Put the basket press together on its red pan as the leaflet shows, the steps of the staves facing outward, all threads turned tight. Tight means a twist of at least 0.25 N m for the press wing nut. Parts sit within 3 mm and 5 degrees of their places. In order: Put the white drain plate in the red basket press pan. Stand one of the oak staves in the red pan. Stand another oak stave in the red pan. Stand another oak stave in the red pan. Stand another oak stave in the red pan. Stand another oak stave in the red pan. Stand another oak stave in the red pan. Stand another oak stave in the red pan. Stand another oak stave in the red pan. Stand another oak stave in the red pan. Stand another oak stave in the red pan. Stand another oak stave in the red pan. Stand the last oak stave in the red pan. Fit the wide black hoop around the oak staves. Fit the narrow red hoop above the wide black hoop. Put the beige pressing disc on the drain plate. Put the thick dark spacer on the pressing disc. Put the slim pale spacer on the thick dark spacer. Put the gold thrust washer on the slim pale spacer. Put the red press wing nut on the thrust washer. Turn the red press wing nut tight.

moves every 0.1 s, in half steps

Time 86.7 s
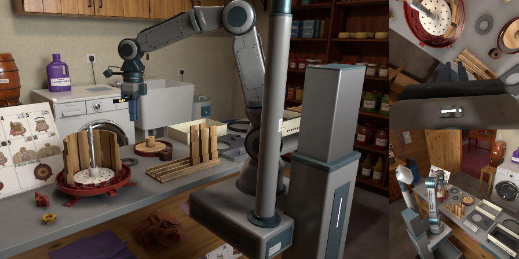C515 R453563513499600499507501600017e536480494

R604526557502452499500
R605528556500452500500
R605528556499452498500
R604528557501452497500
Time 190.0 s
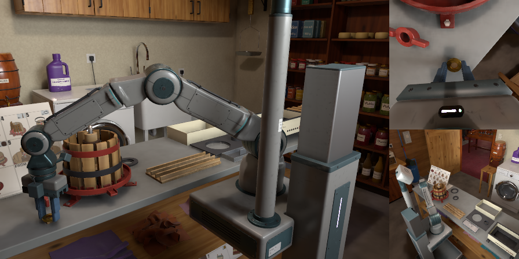C515 R400618445500600499596500474035e479524464

R500452500
R500432500
R501410502
R503396505
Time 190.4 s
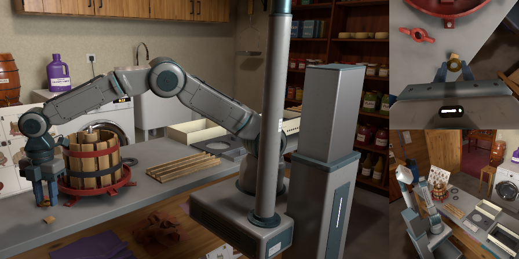C515 R400603445500600499596500474035e483519465

R506392518
R508394530
R516400546
R519408560
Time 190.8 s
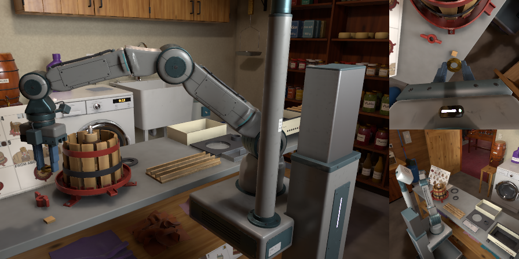C515 R402580451500600499597500474035e488510469

R523422575
R526434587
R530448594
R530456598
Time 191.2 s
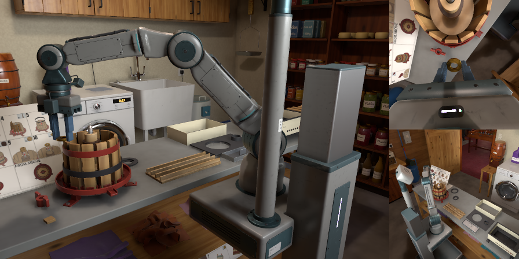C515 R408565470500600499597500474035e496501478

R531462600
R531464600
R530470594
R524480581
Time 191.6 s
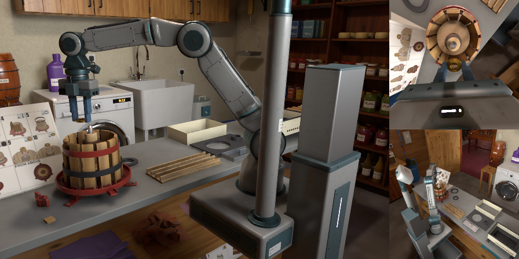C515 R414558491500600499597500474035e502495486

R516502551
R509522523
R501520506
hold
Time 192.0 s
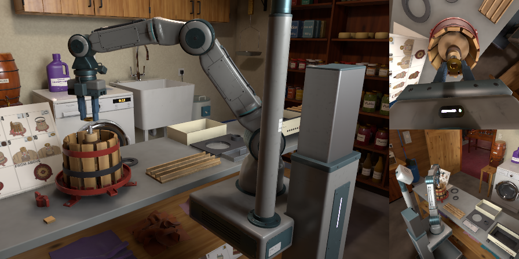C515 R417560498500600499597500474035e504494488

R500500500
hold
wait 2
R499510498
R498520497
